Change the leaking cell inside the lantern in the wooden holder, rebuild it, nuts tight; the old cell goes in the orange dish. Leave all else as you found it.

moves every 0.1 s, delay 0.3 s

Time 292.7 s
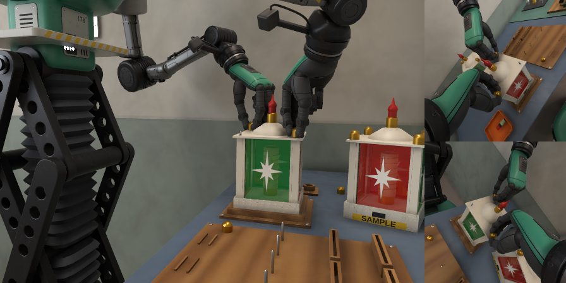C507 R538514399500600499493501600010t515535624i523559625m506559624r490540562l479539556e465452357 L520516434500600501434499575010t515465624i524439625m507441624r490460563l479461556e444483508

R500499501501553499500t501511496i498495498r500501497l500501498 L500499500499553501500
R500499501501553499500t501512496i498494498m499495498l500501498 L500498500500553501500
R500499501500554500500t501513496m499494498r500501498 L500498500500555501500r500499498l500499499
R500499500500557500500i499493498l500501499 L499498500500557501500e541489469
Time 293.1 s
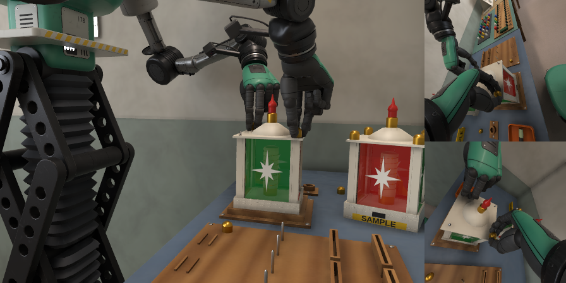C507 R537514399500600499563501577010t515535624i524559625m506559625r490540559l479539554e451461344 L520516434500600501502499600010t516465624i524440625m506441624r491460559l479461553e464476516

R501499500500560500500r499501499l500501499 L500498500500559501500
R501498499500546500500 L500497500500545501500r499499499l500499499
R501498499499523500500t501512496i499495498m500496498 L500497500500522500500t501489496i499506498
Rt501506498i499498499m500498499 Lt500495498i499503499m500502499
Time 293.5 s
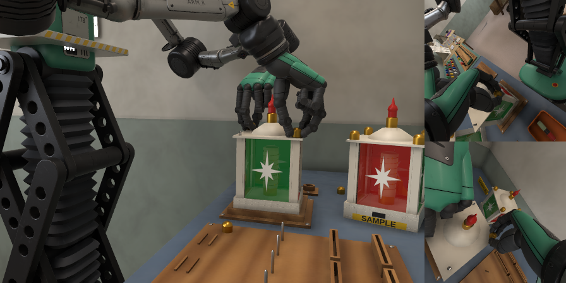C507 R537514399500600500599500512009t515535624i524559625m506558625r490541557l478541552e443468346 L520515434500600501572500569010t516465624i524440625m506441624r491460557l479460552e481471508

R499498499499500500500t501500500i500501500m500501500r501500500 L498498501500499500500t500501500i500499500m500499500r501501500l500501501
R499498499501482502500t500499500i500501500 L498499501498482500500t500501500
R500499499504459506500t500499500i500502500m500502500 L498499501495458500500t500501500i500498500m500498500
R501499499504444506500t500498500i500502500m500502500 L498499501495443499500t500501500i500498500m500498500
